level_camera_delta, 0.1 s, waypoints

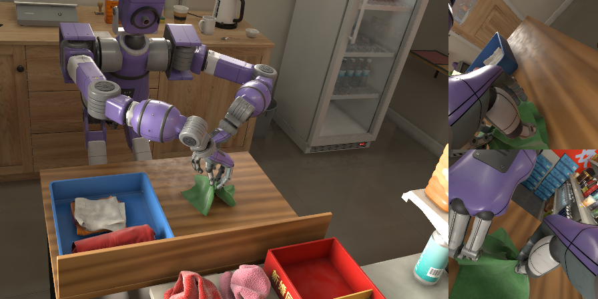R 107 846 1193, 1 100 -2, 92 0 38, 0, tips 14 35 125, 19 50 125, 4 50 126, -13 47 122. L 74 856 1284, 8 98 -19, 92 0 38, 41, tips 15 -19 125, 21 -75 125, 4 -75 125, -13 -75 122. Base. Camera 927, 8 52 85, 99 -16 0

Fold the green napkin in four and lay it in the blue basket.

R500508500498500499500t504527490i501485494m501492496r500500500 L500503496499500500495t500496499i500502500m500501500r500502500 B500499500
